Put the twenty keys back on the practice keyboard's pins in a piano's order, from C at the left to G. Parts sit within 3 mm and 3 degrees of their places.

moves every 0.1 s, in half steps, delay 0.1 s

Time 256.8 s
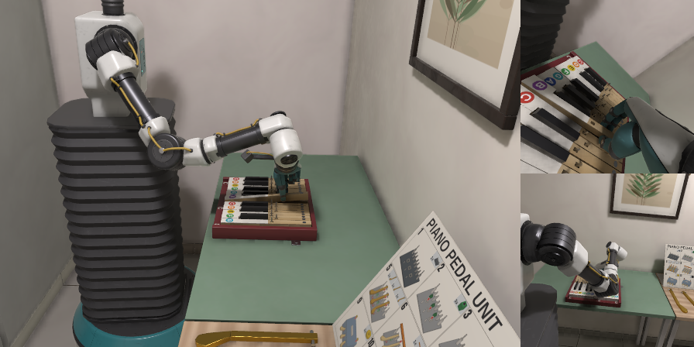C524 R515644542509600504503496600008t514534624i523557625m506557625r490543556l478542551e437607532

hold
R497498503500500498500
hold
hold
hold
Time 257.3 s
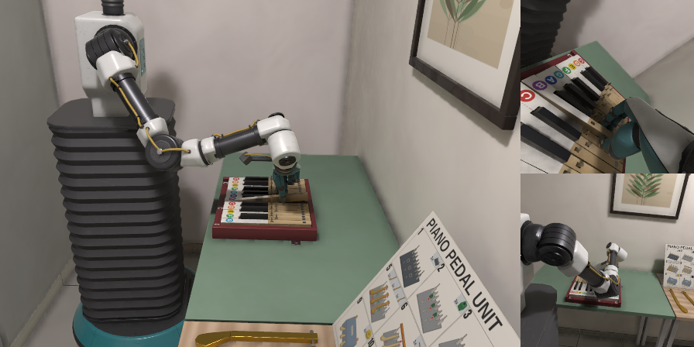C524 R515645542511599504503495600008t514534624i523557625m506557625r490543556l478542551e436607532

Rt500506499i499496499m500497499
Rt500499500i500499500m500499500
Rt500498500i500502500m500502500
Rt500498500i500503500m500503500
hold
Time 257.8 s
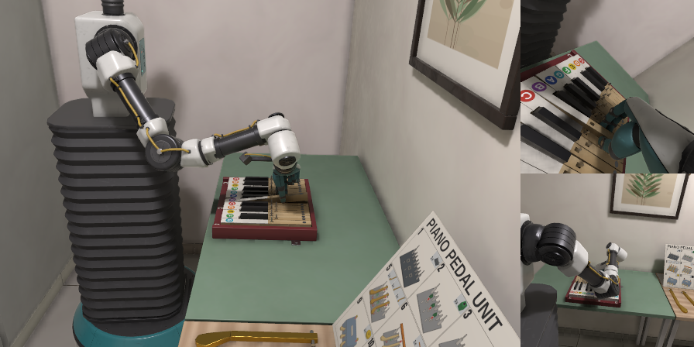C524 R515645542511599504503495600011t514532624i523557625m506558625r490543556l478542551e436607532

Rt500501500i500503500m500503500r500499501l500499501
Rr500500503
Rt501500500i500502500m500502500r500499504l500499504
R498490500r500499503l501499503
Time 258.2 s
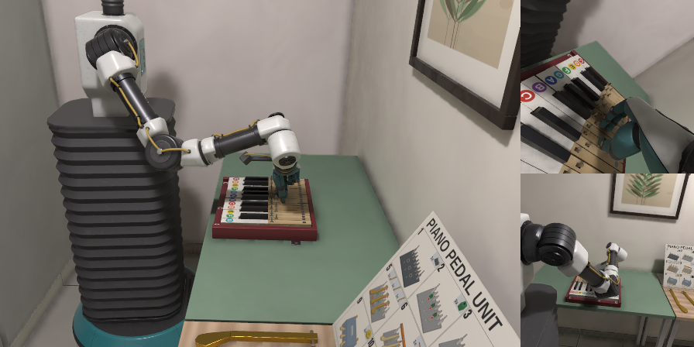C524 R515645542511599504503495600014t514532624i523561625m506561625r490542557l478541551e436607532

R498478500r500497504l501499506
R496452499t500488500i500512500m500512500r500498504
R493424496t500482500i500518500m500518500l501500504
R484404485499500502500r500500502
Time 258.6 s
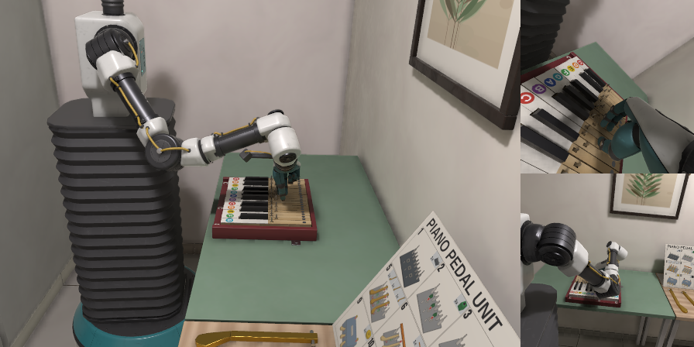C524 R515641542511599504503495600021t515529624i523565625m506565625r490540563l478539557e436606531

R475398473498500507500t500492500r500500502
R466410461496500509500r500500502
R462436454497500511500
R462466454497500511500
